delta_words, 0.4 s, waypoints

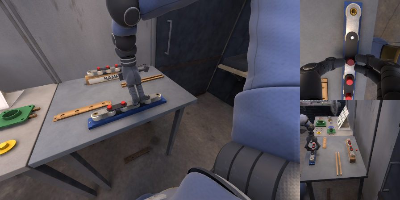R -73 319 386, 5 100 0, 44 -2 -90, 23, tips 0 -23 159, 15 22 160, -15 22 160. Base. Camera 384, 0 64 77, 100 0 0

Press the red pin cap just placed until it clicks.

R right 7 up 15 near 14 tipleft 2 close 1t500500500i500500500m500500500 B500500500
